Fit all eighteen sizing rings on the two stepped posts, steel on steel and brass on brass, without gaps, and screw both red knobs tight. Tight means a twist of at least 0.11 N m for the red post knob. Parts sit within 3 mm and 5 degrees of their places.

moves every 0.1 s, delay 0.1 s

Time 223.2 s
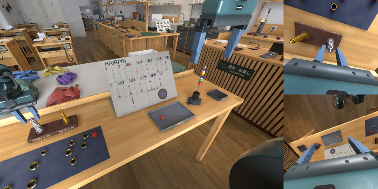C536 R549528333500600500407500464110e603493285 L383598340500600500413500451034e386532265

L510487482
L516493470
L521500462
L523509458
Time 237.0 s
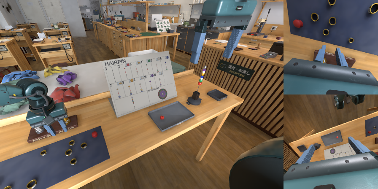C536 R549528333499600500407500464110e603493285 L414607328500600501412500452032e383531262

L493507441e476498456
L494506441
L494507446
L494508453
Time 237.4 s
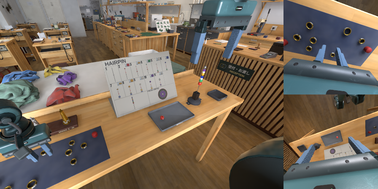C536 R549529333500600500407500464110e603493285 L411610304500600501412500452032e373530243

L496510466
L498512480
L499511492
hold
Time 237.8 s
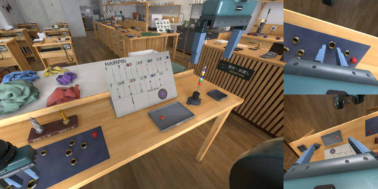C536 R549529333500600500407500464110e603493285 L409613289500600501413500452032e368533231

hold
hold
L500506499
L499512499
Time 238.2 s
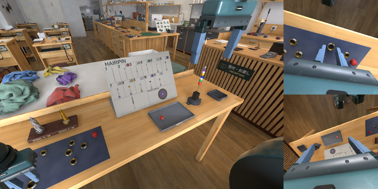C536 R549529333500600500407500464110e603493285 L409615288500600500413500452032e368533231

L499512500
L500507500
L500503500
hold
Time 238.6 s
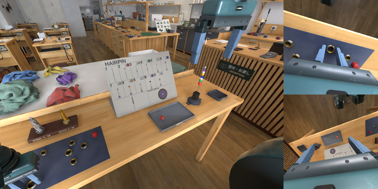C536 R549529333500600500407500464110e603493285 L409619288500600500413500452032e368535232

hold
hold
L500500500500500500486
hold
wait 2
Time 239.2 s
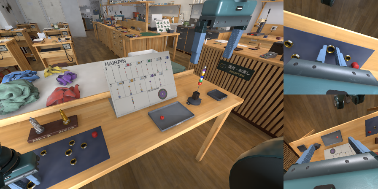C536 R549529333500600500407500464110e603493285 L409619288500600500413500452024e368535232

L500500500500500500491
hold
L500495500
L500487501
L501478508
L501472519e505485512
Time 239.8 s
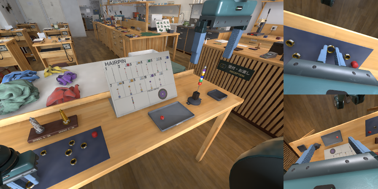C536 R549529333500600500407500464110e603493285 L409617288500600500413500452023e368534231

L501470533
L500473545
L500478551
L500479554
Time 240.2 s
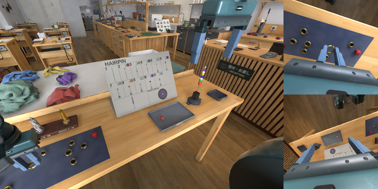C536 R549529333500600500407500464110e603493285 L409605301500600500412500452023e371529239

L501479554
L501478554e525491540
L500479554
L498480555
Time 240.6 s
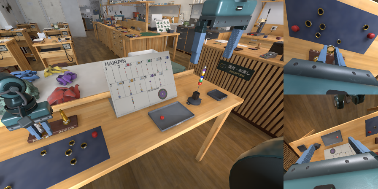C536 R549528333500600500407500464110e603493285 L410597323500600499412500452023e380526256

L496486552
L495492547
L494497537
L494500525
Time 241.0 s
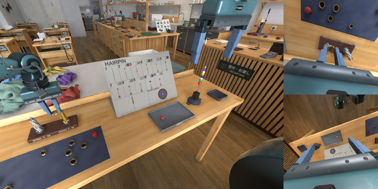C536 R549528333500600500407500464110e603493285 L409590345501600499412500452023e393527272

L495501514
L497501506
hold
hold
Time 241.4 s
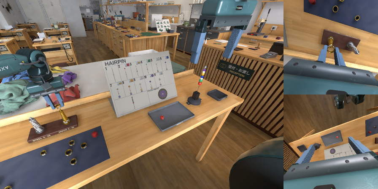C536 R549528333500600500407500464110e603493285 L408590352500600500412500452023e400529277

hold
hold
L500509500
L500519500
L499531500
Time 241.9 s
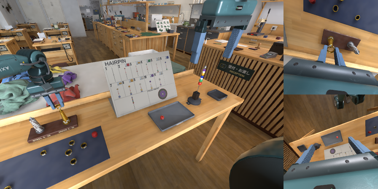C536 R549528333500600500407500464110e602493285 L408591352500600500412500452023e400530277

L499536501
L500535500
L500527500
L500517500
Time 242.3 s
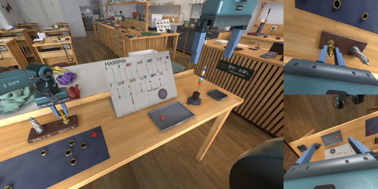C536 R549528333500600500407500464110e603493285 L408605352500600500412500452023e400537278

L500510500
L500505500
hold
hold
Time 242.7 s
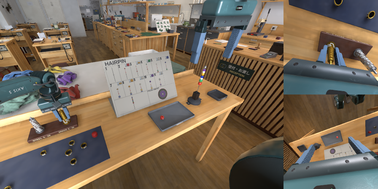C536 R549528333500600500407500464110e603493285 L408610352500600500413500452023e400540279

L500500499500499500510
L500500499500499500508
hold
hold
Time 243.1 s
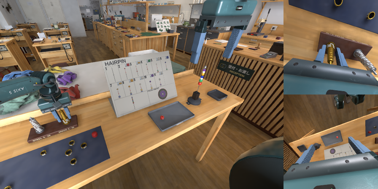C536 R549528333500600500407500464110e603493285 L408610352500600500413500451031e400539279

L500498500
L500492500
L502486497
L509486486e488483490
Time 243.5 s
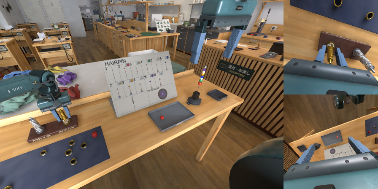C536 R549528333500600500407500464110e603493285 L408608352500600500413500451031e400539278

L516490472
L522496459
L526502453
L527509449
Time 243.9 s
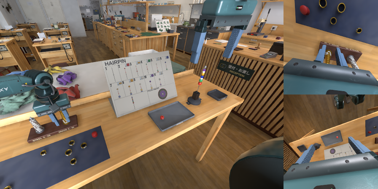C536 R549528333500600500407500464110e603493285 L415605339500600500413500451031e392531271

L526514450
L522516456
L518516464e492500490
L511515477e496500495
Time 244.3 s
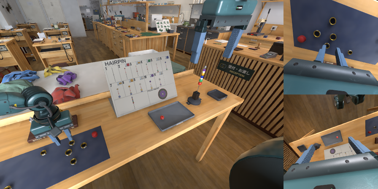C536 R549528333500600500407500464110e603493285 L424610320500600501413500451031e383529262

L506514489
L502509496
L501504499
hold
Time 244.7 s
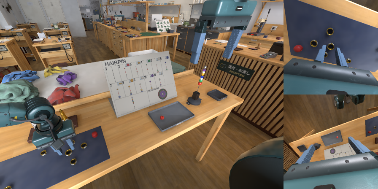C536 R549529333500600500407500464110e603493285 L427615315500600500413500451031e382530261

hold
L500506500
L500512499
L500512499
L500508500
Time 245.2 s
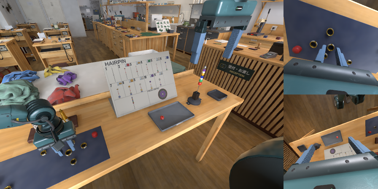C536 R549529333500600500407500464110e603493285 L427616315500600500413500451031e382532261

hold
hold
hold
L500500500500500500486
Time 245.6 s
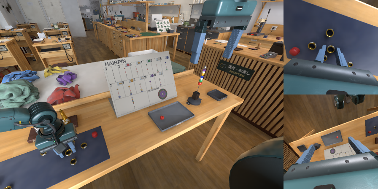C536 R549529333500600500407500464110e603493285 L427619315500600500413500451031e383533262

hold
hold
hold
L500496500
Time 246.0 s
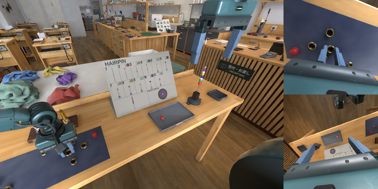C536 R549529333500600500407500464110e603493285 L427619315500600500413500451023e383533262

L500488500500501500492
L498478504
L494471510
L489467520
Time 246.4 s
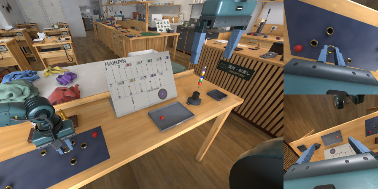C536 R549529333500600500407500464110e603493285 L426613316500600500412500452023e382531261

L485467530
L482469536
L481471537
L480473538e517493517
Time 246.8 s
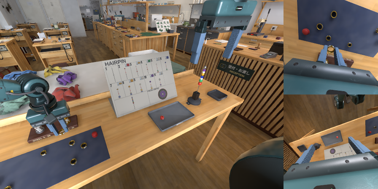C536 R549529333500600500407500464110e603493285 L420600329500600500413500452023e385527263

L479476540
L479482539
L481490535
L485497528
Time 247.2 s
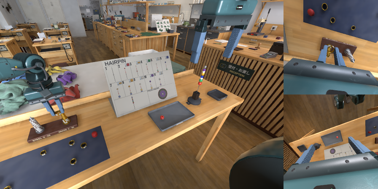C536 R549528333500600500407500464110e602493285 L412590345501600499412500452023e393526271

L489499521
L493500512
L496501505
hold
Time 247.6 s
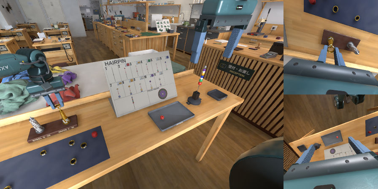C536 R549528333500600500407500464110e602493285 L408590352500600500412500452023e400529277

hold
hold
L500508500
L500518500
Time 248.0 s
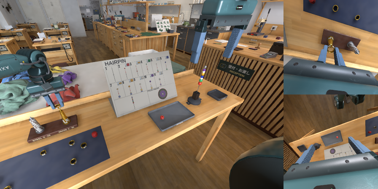C536 R549528333500600500407500464110e602493285 L407590352500600500412500452023e400529277

L500528500
L500532500
L500530500
L500524500
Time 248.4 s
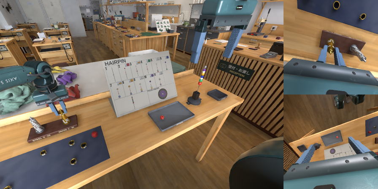C536 R549528333500600500407500464110e602493285 L408602352500600500413500452023e400534278

L500516501
L500510500
hold
hold
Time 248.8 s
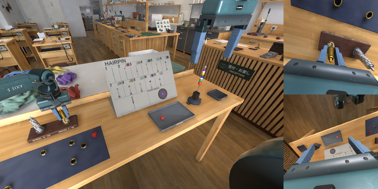C536 R549528333500600500407500464110e602493285 L408608352500600500413500452023e400538279

L500501500500500500510
L500501500500500500508
hold
hold
